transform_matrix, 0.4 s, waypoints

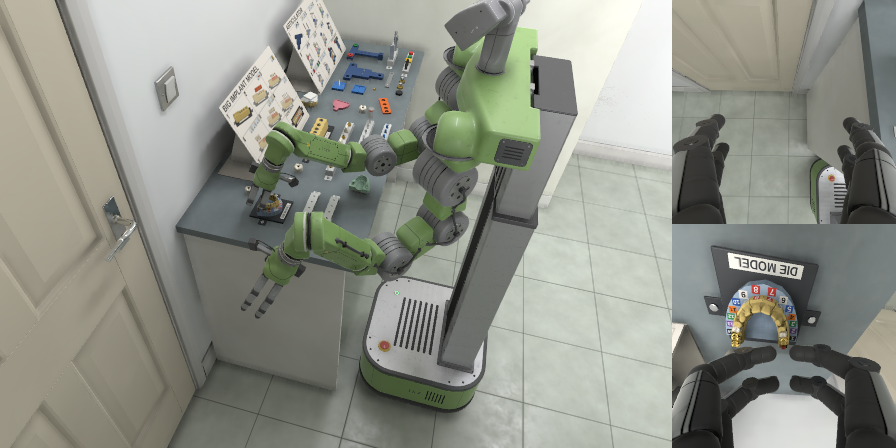R 605 120 57, 37 6 -93, -18 98 0, 12, tips 18 -15 131, 18 13 130, -18 13 131, -18 -13 130. L 443 460 126, 46 0 -89, 0 -100 0, 126, tips 18 74 147, 18 -74 147, -18 -74 147, -18 74 147. Base. Camera 116 1126 1085, 16 -68 -71, -96 -26 3
right matrix: -0.914 -0.176 0.366 0.605 -0.164 0.984 0.064 0.120 -0.372 -0.002 -0.928 0.057; gripper: 0.012; thumb: 0.018 -0.015 0.131; index: 0.018 0.013 0.130; middle: -0.018 0.013 0.131; ring: -0.018 -0.013 0.130
left matrix: 0.888 -0.002 0.460 0.443 -0.001 -1.000 -0.003 0.460 0.460 0.002 -0.888 0.126; gripper: 0.126; thumb: 0.018 0.074 0.147; index: 0.018 -0.074 0.147; middle: -0.018 -0.074 0.147; ring: -0.018 0.074 0.147
base: 0.000 0.000 0.000

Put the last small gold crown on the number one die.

right matrix: -0.920 0.163 0.356 0.578 0.154 0.987 -0.053 -0.020 -0.360 0.006 -0.933 0.075; gripper: 0.015; thumb: 0.018 -0.016 0.131; index: 0.018 0.015 0.130; middle: -0.018 0.015 0.131; ring: -0.018 -0.015 0.131
left matrix: 0.888 -0.002 0.461 0.443 -0.002 -1.000 -0.002 0.460 0.461 0.001 -0.888 0.126
